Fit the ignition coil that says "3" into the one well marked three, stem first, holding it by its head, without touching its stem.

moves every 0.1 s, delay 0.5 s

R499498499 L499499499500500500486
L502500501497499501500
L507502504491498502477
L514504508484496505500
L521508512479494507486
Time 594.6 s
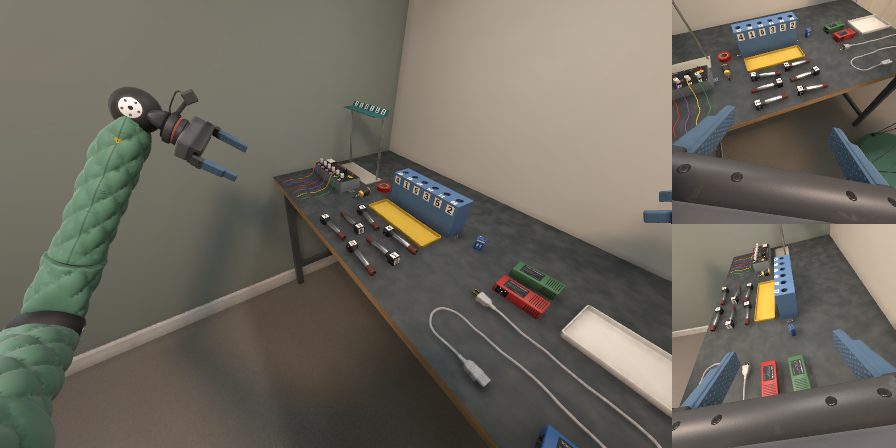C537 R649560344452551572583500556110e679620215 L442559393580558517504522403110e349619314

L526509516476492509500
L529510517475491510486e518473534
R499498498 L529511518476489511500e516468532
L529511519478488511500e516465530
L531512521479487512500e521467531
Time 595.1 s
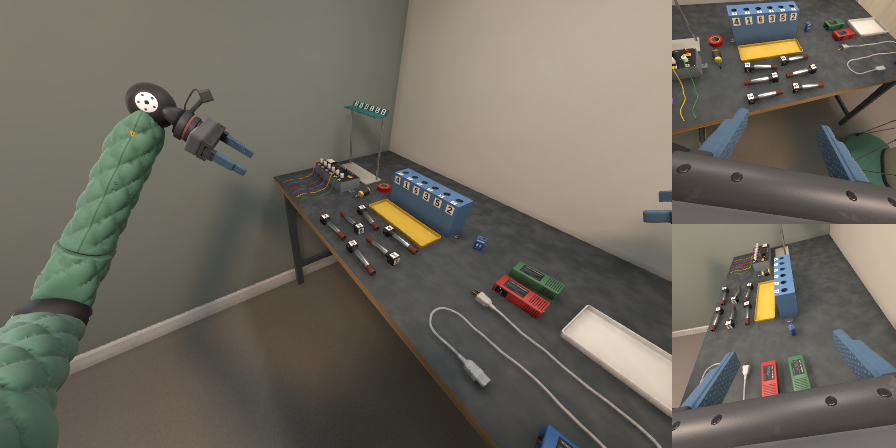C537 R649560344452551572583500556110e680620215 L448561397575566507509501400067e353613322

L533514523479486513500e524466531
L535516524481485513500e529469531
L536516526482484513500e536472532
L537517527483483514500e538473530
L537518527484482514500e542475529
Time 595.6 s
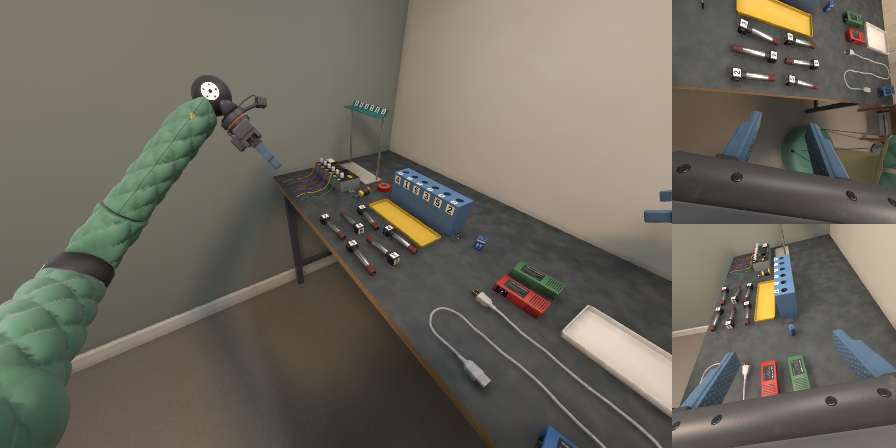C537 R649560343452551572583500556110e679620215 L465568408559579488533462414053e362596339

L537519527486481514500e545481526
L537520527487481513500e545475525
L537522527487480513500e548478523
L537523528488479514500e556486522
L536525527489479514500e561495520
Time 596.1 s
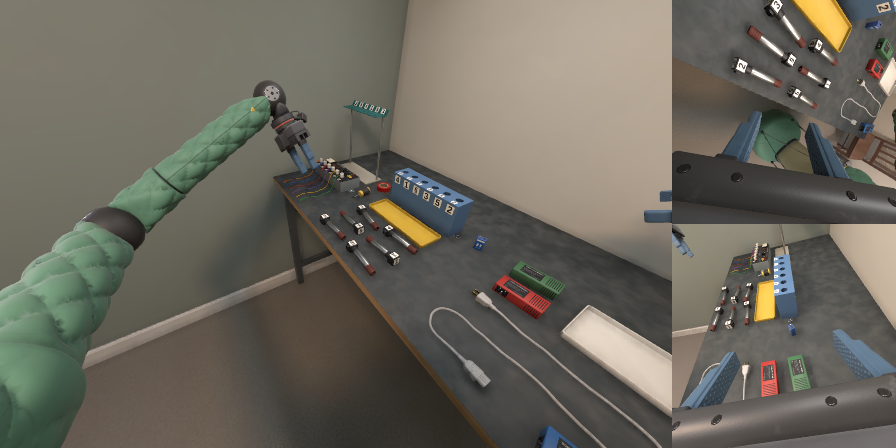C537 R648560343452551572583500556110e679620214 L485578422544586473567449446053e379580354

L535525525489479513500e561497516
L533528524490479513500
L530529522491479514500
L525530518492481514500
L519530514493483513500
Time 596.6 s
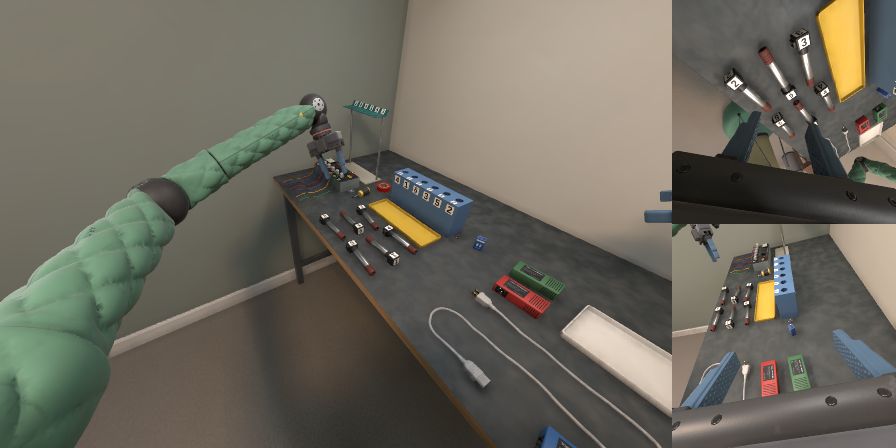C537 R648560343452551572583500556110e679620214 L505591438532588465592463489053e405570365

L512526510494487512500
L507520505496492509500
L503512501498495506500
hold
hold
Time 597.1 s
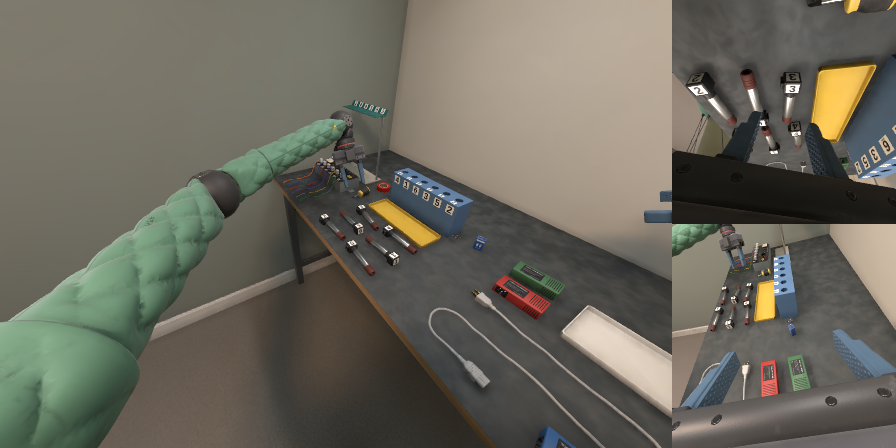C537 R648560343452551572583500556110e678620214 L520608449522588459595489529053e432569370

hold
hold
hold
hold
L498498497
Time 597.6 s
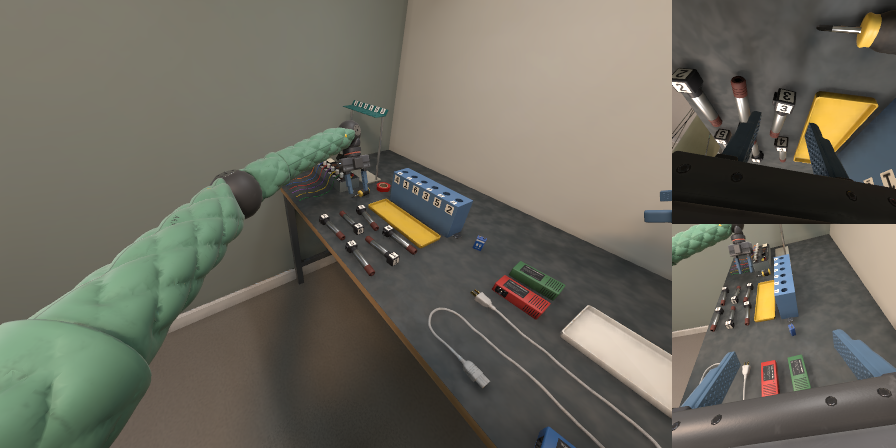C537 R647560343452551572583500556110e678620214 L522614451517588457593500538053e441569370

hold
L498498498
hold
hold
L500507496
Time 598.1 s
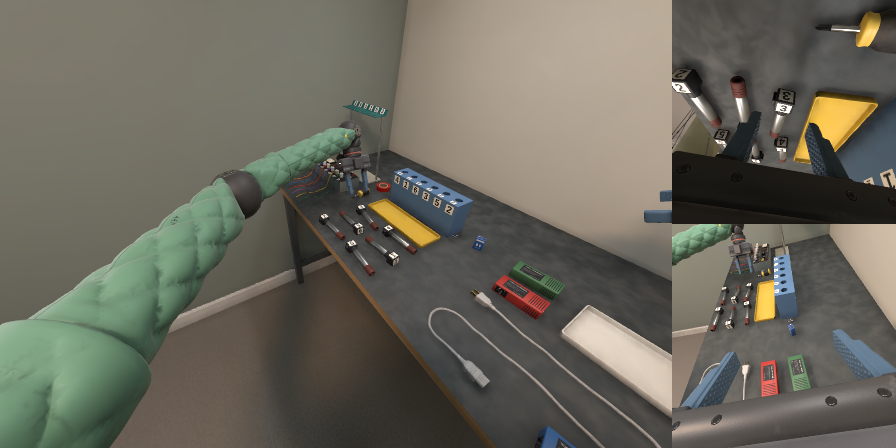C537 R648560343452551572583500556110e678620214 L522614451517589457593500537053e440569370

L501516494
L502522492
L502523491
L502524490
L502521490
L502514492
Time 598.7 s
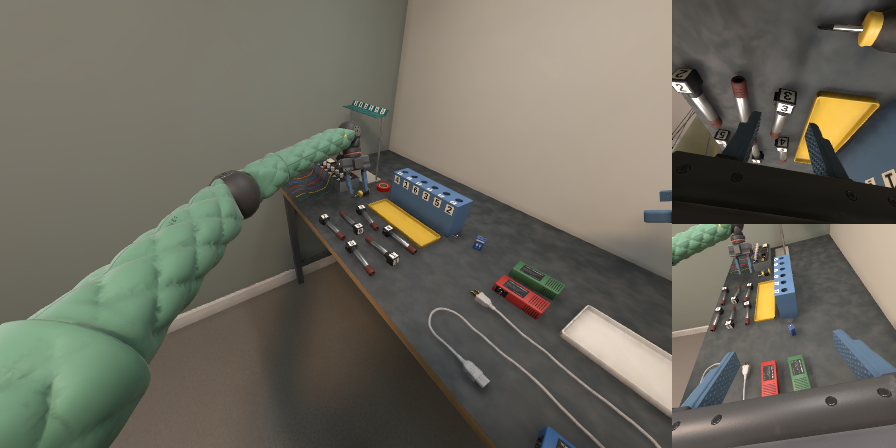C537 R648560343452551572583500556110e678620214 L523617450517589457593500537053e439572370

L501510494
hold
hold
L499498499500500499460
L499498498500500500460
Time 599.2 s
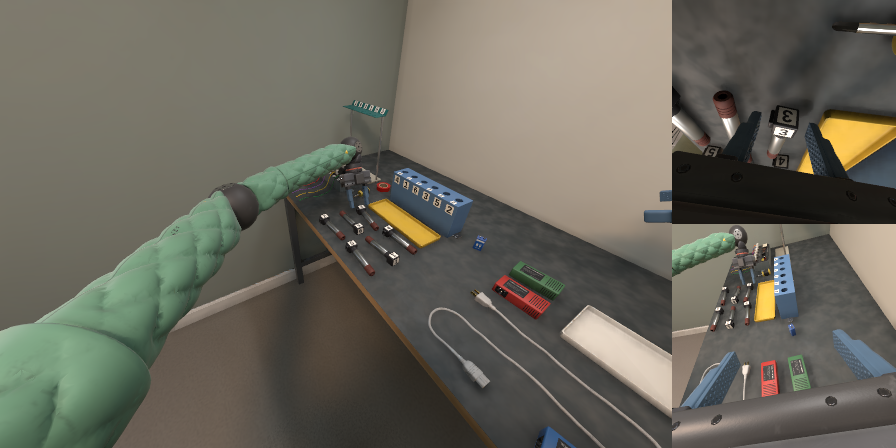C537 R648560343452551572583500556110e678620214 L524629446517589457593500537053e437579369

L499498498500500500460
L500498499500501500460
L499499499500500500490
L499499499500500500490
L499499499500500500490
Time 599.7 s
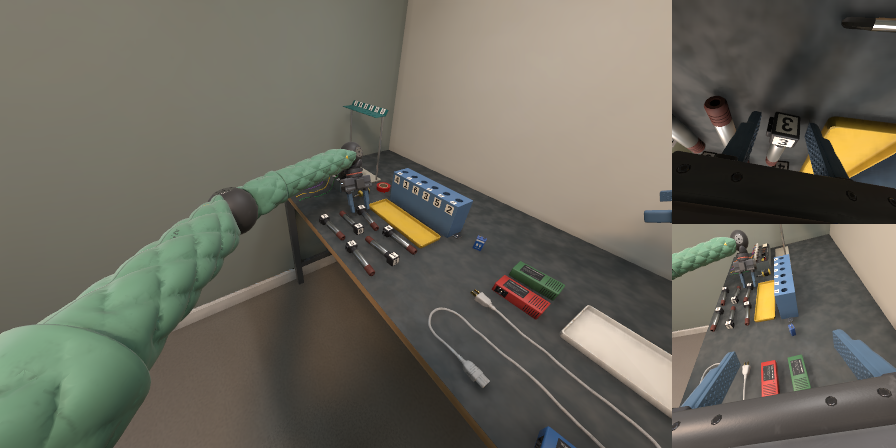C537 R648560343452551572583500556110e678620214 L524631445518588457593500537053e436580368

hold
hold
hold
hold
L500486499
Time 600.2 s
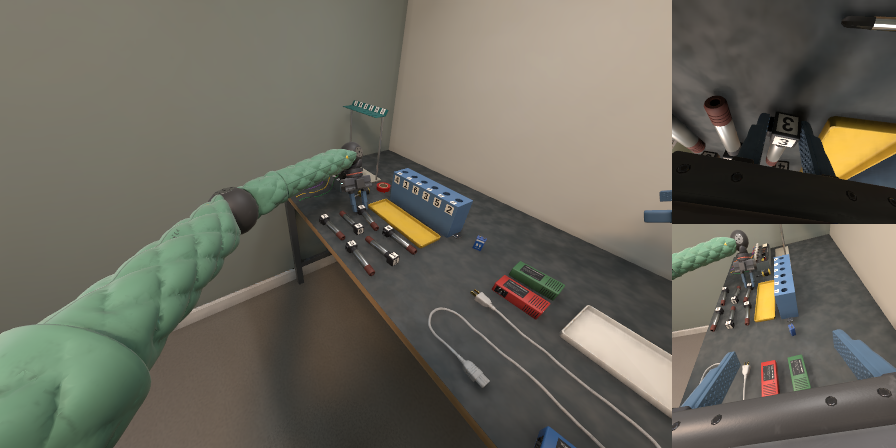C537 R648560343452551572583500556110e678620214 L525631445517588457593500537035e437579369

L502471500502501499500
L508455502508505497500
L515444504514509495500
L520440504518509494500
L521443504519508495500
L523444504521507495500
L527444503523507496500
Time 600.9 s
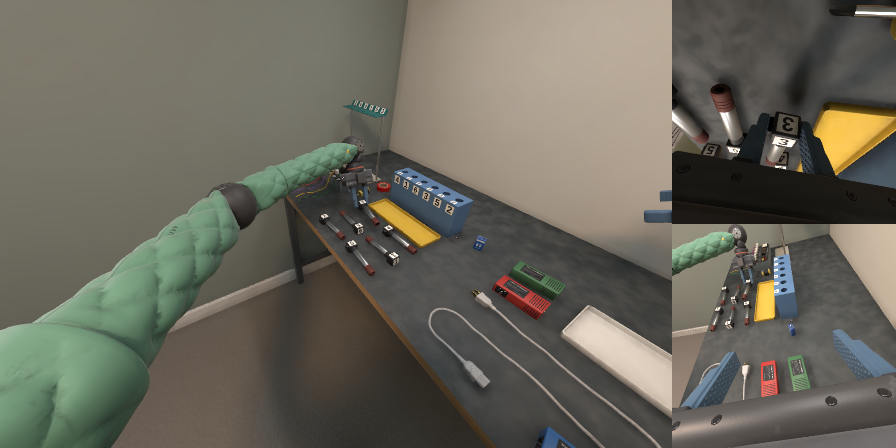C537 R648560343452551572583500556110e678620214 L527621446517590461594497534035e435574369

L529446500524507497500
L532448498526506497500
L533453496527506498500e509482500
L534458494527506499500e512483500
L537464493527506499500
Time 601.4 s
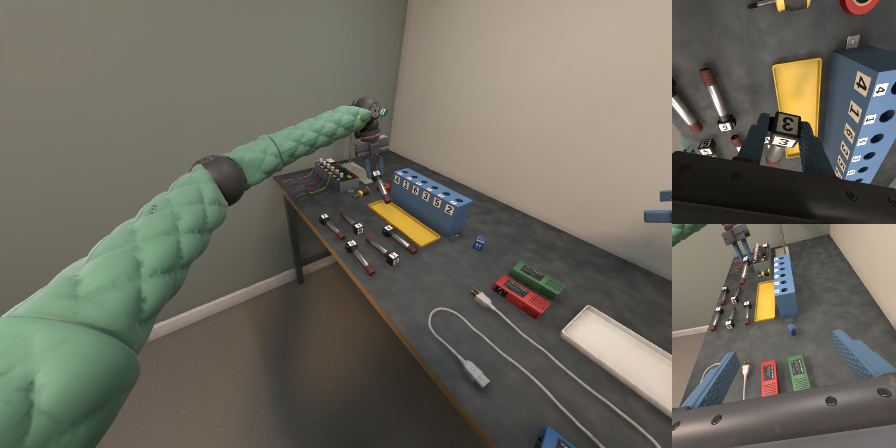C537 R648560343452551572583500556110e678620214 L540590449522598495597479514035e432557370

L537471491526507500500
L537478488526508502500
L535484488526509502500
L534491487525511502500
L533498486524512503500
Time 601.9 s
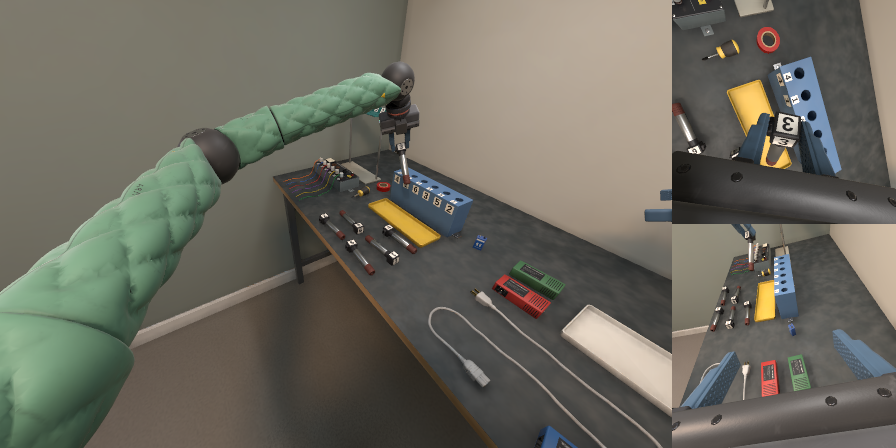C537 R648560343452551572583500556110e678620214 L559567447526588540597476491035e433544370

L529504487521512503500
L524509490517511502500
L518513497509507501500
R498498499 L513515502
L507509502
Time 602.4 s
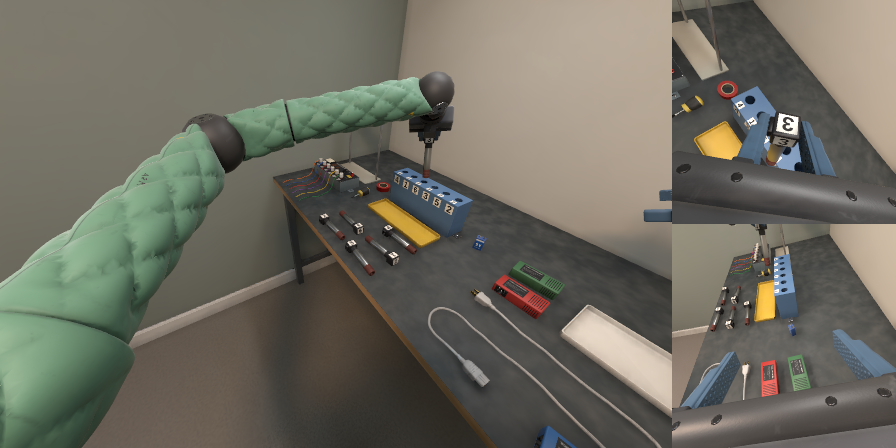C537 R647560343452551572583500556110e678619214 L579560441533561572593491464035e438540370

hold
L498497499501500499500
hold
hold
hold
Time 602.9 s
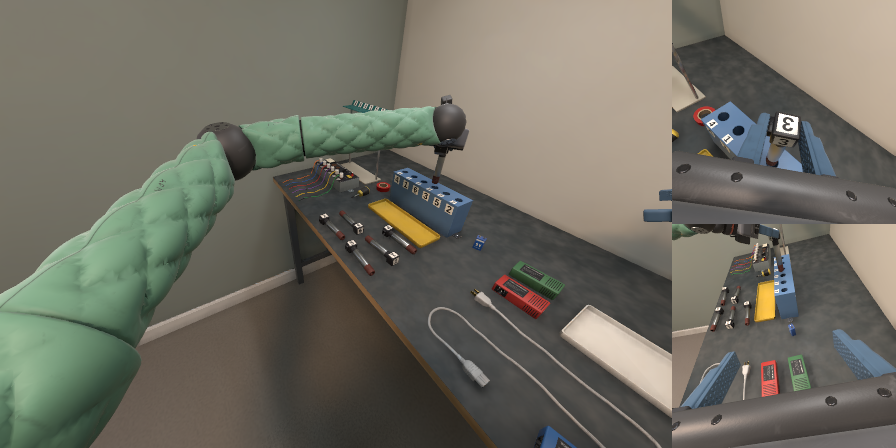C537 R647560343452551572583500556110e678619214 L588567440540551576589500454035e442544370

L499501498
L499503498e507502500
L499503498
L499503498
L499503498
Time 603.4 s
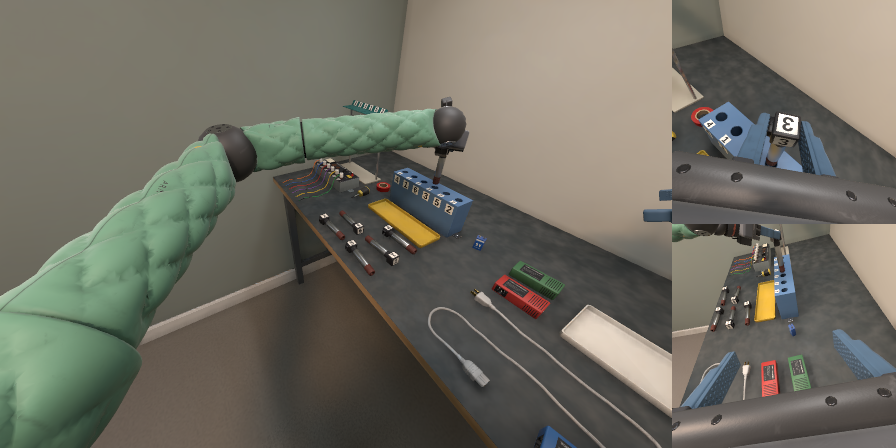C537 R647560343452551572583500556110e678619214 L588567440540550577589500454035e442545370

L499503498
L499503498
L499504499500500500500
L499502499
hold
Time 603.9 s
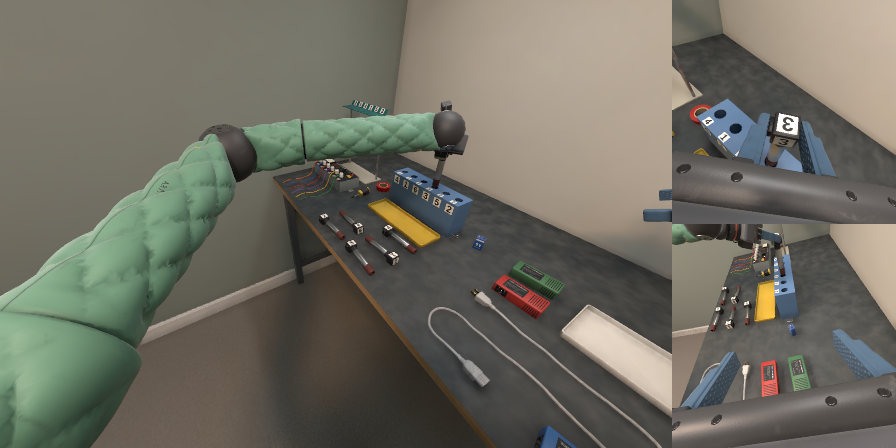C537 R647560343452551572583500556110e678619214 L589570440540550577589500454035e442545370

hold
hold
L498498499
L498497499
hold
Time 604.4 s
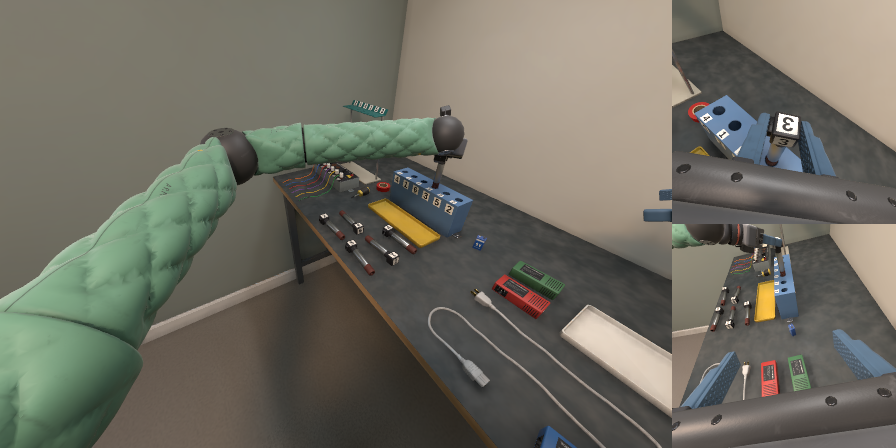C537 R647560343452551572583500556110e678619214 L589572440540550576589500454035e442546371

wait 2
L499505499
L499513499
L499522499
R499498499 L499526499
L499528499e505519500
L498526499e507516500
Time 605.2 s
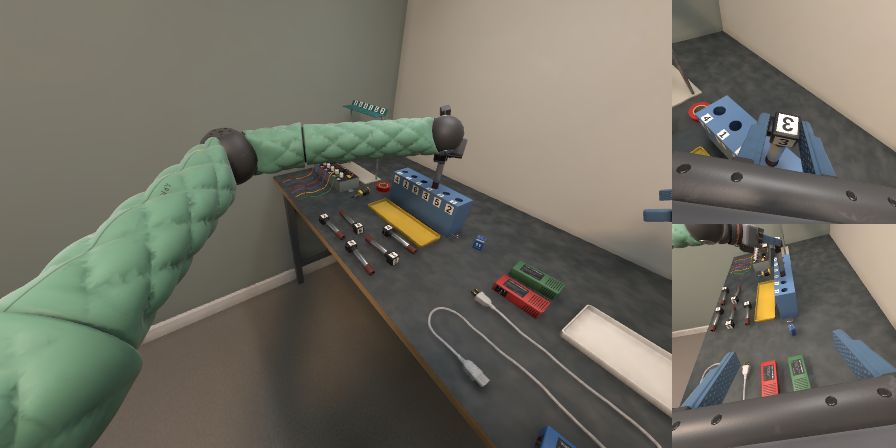C537 R647560343452551572583500556110e678619214 L589573440540550576589500454035e442547371

L498525499e508518500
L499523499e506519499
L499516499e507513500
L499512499
L499508499
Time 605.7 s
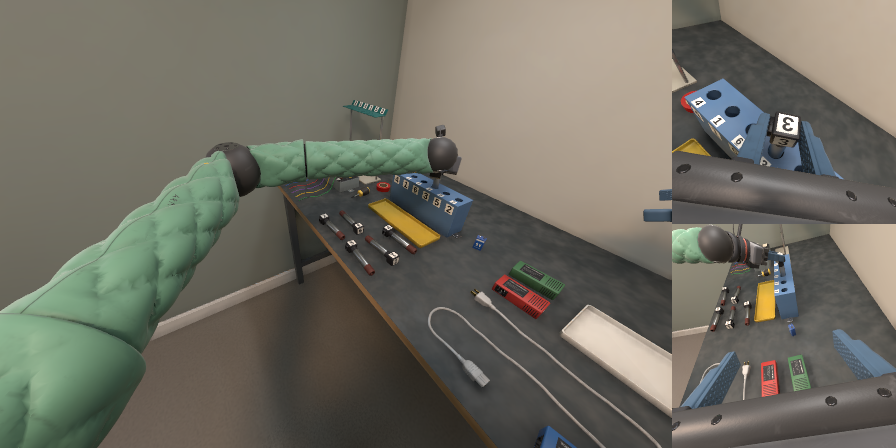C537 R647560343452551572583500556110e678619214 L589588440540550577589500454035e442555371

L499503499
L499504499
L499503499
hold
hold
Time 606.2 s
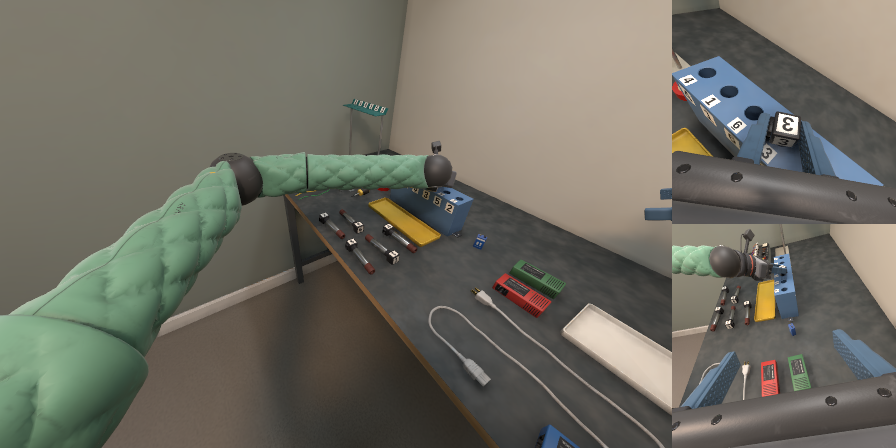C537 R647559343452551572583500556110e679619215 L589596440540550576589500454035e442560371

L499501499
L499498499499500500527
hold
hold
hold
L499497499
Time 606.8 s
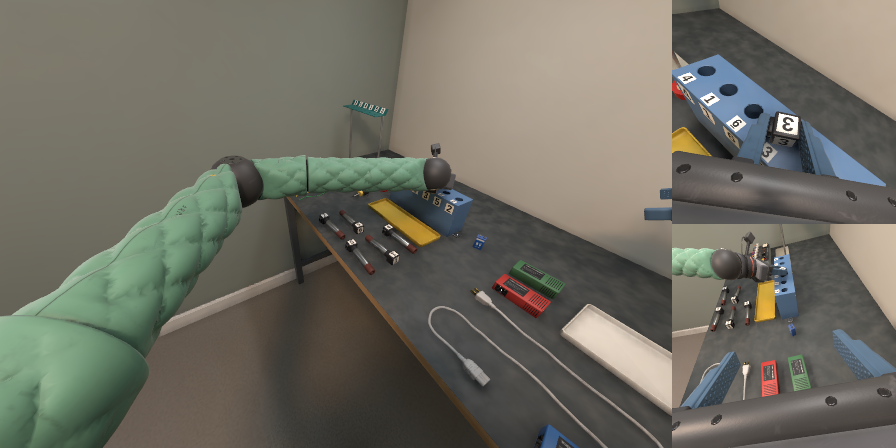C537 R647559344452551572583500556110e679619215 L589597440540550577589500454035e443561371

hold
L499496498
L497491495
L494484490
L490474483e493488500
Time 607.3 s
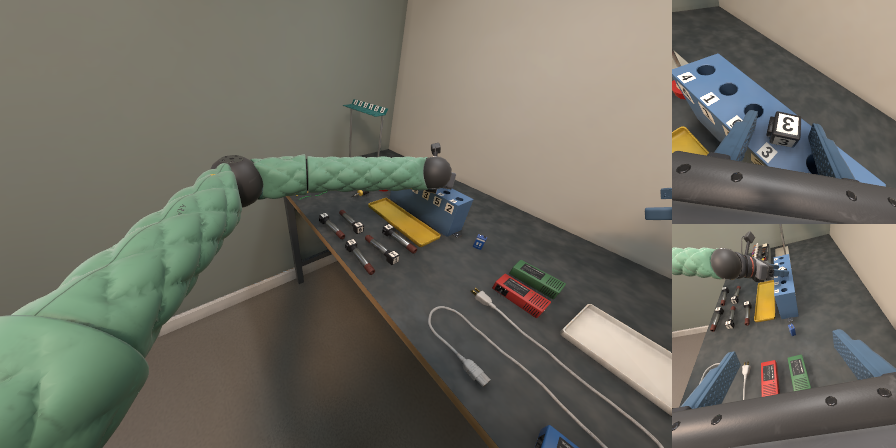C537 R647559343452551572583500556110e679619215 L589597440540550576589499454062e442561371

L487468477e492482501
L486466475
L487471477
L490472480
L490479483
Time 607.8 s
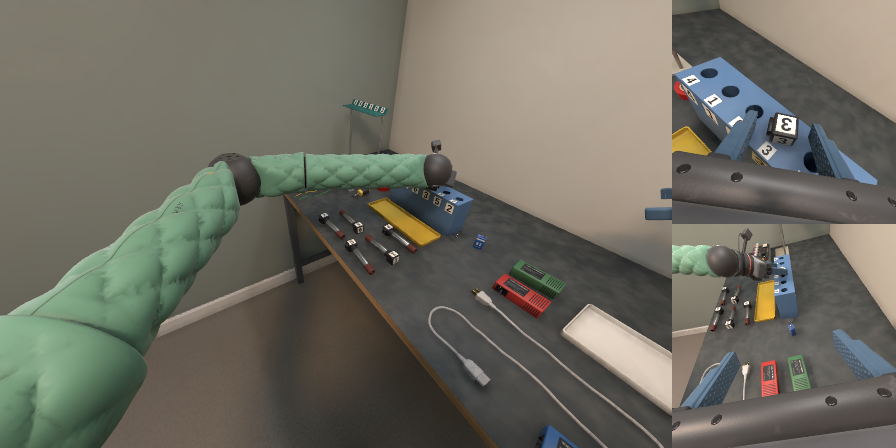C537 R647559343452551572583500556110e678619214 L587593437540550576589499454062e439557371

L494487490
hold
hold
L499499499
hold
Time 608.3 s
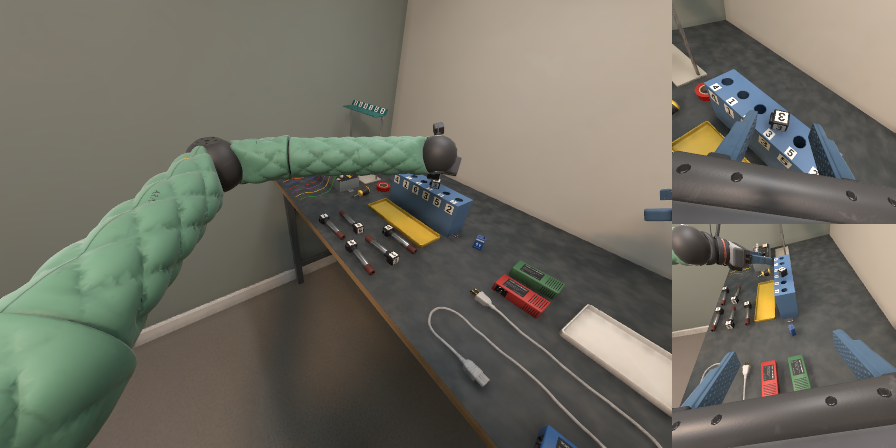C537 R647560343452551572583500556110e679619215 L581577425540550576589499454062e432549371

hold
hold
hold
hold
hold
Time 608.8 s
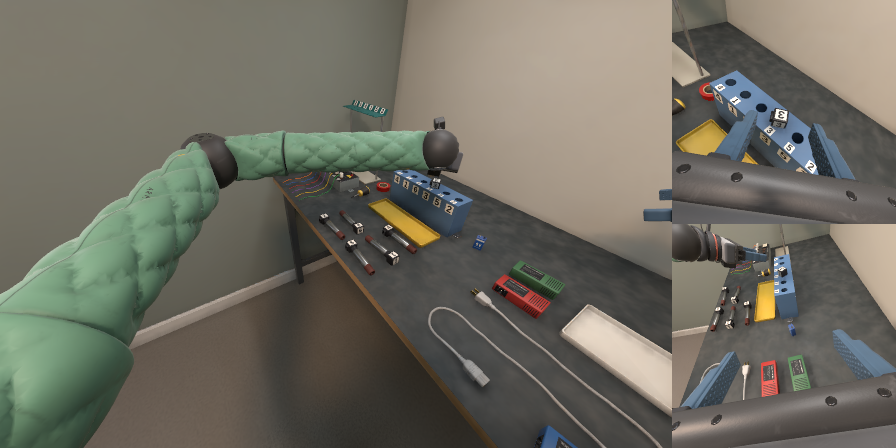C537 R647560343452551572583500556110e679619215 L580576424540551576589499454062e431549371

hold
hold
hold
hold
hold
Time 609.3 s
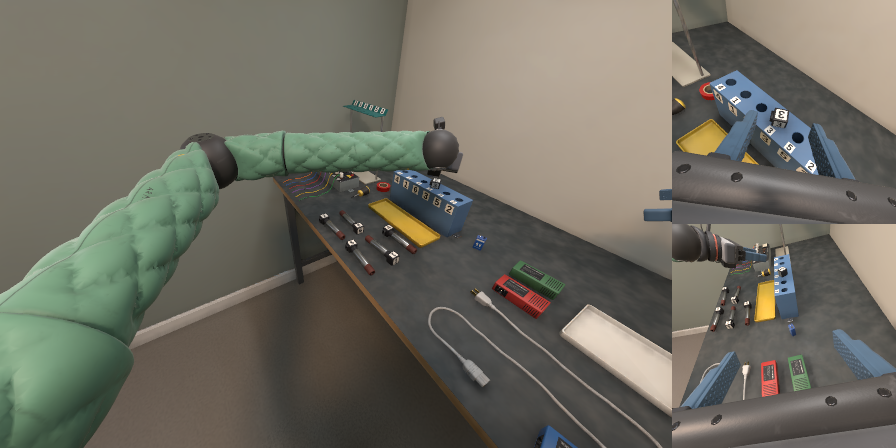C537 R647560343452551572583500556110e679619215 L580576424540550576589499454062e431549371

hold
